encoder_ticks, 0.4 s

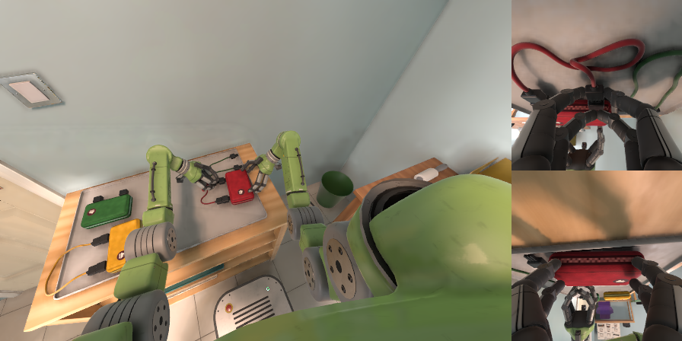R joints 17 4 40 65 102 -148 -117, 532 -168 54, 5 64 -77, -100 7 0, 104, tips 18 -60 147, 18 60 147, -18 59 146, -18 -59 146. L joints -7 24 36 38 78 -120 -135, 599 -15 44, -8 -60 -80, 99 -12 0, 22, tips 19 15 147, 18 -23 147, -18 -5 144, -18 7 144. Torso joints 721. Base. Head -22 52. Camera 104 -29 699, 57 -23 -79, -37 -93 0
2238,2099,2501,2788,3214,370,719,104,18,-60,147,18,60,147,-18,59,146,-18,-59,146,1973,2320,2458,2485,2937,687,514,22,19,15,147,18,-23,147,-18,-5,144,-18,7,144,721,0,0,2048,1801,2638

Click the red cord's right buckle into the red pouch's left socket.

2238,2099,2500,2788,3214,370,719,104,18,-60,147,18,60,147,-18,60,146,-18,-60,146,1968,2321,2455,2484,2935,692,515,7,19,-5,138,18,6,136,-18,11,136,-18,-9,136,721,0,0,2048,1802,2638
